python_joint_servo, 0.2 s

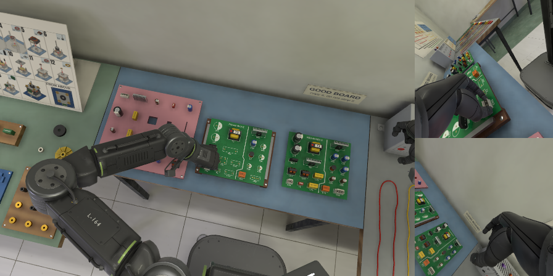R joints 153 59 -121 121 102 -69 44, 438 -200 356, 0 0 -100, 97 26 0, 29, tips 13 10 104, 12 68 105, 6 37 63, -8 34 56, -18 32 50. L joints 95 69 -118 120 109 -41 -54, 383 198 36, 1 1 -100, -4 100 1, 4, tips 12 -28 104, 13 -51 105, 5 -38 53, -8 -36 47, -18 -35 42. Torso joints 669. Base. Camera 152 145 1009, 31 7 -95, 22 -98 0
right.servo_j([2.665, 1.029, -2.119, 2.113, 1.789, -1.201, 0.767])
right.gripper.move(0.029)
right.move_thumb(0.013, 0.010, 0.104)
right.move_index(0.012, 0.068, 0.105)
right.move_middle(0.006, 0.037, 0.063)
right.move_ring(-0.008, 0.034, 0.056)
right.move_little(-0.018, 0.032, 0.050)
left.servo_j([1.653, 1.211, -2.068, 2.094, 1.908, -0.721, -0.937])
left.gripper.move(0.004)
left.move_thumb(0.012, -0.028, 0.104)
left.move_index(0.013, -0.051, 0.105)
left.move_middle(0.005, -0.038, 0.053)
left.move_ring(-0.008, -0.036, 0.047)
left.move_little(-0.018, -0.035, 0.042)
torso.move(0.669)
base.move(0.000, 0.000, 0.000)

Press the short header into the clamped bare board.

right.servo_j([2.666, 1.027, -2.117, 2.109, 1.792, -1.202, 0.765])
right.gripper.move(0.030)
right.move_middle(0.006, 0.037, 0.062)
right.move_ring(-0.008, 0.034, 0.055)
right.move_little(-0.018, 0.033, 0.050)
left.servo_j([1.665, 1.219, -2.058, 2.102, 1.914, -0.742, -0.930])
left.gripper.move(0.000)
left.move_thumb(0.012, -0.027, 0.104)
left.move_index(0.013, -0.052, 0.105)
left.move_middle(0.005, -0.037, 0.053)
torso.move(0.668)
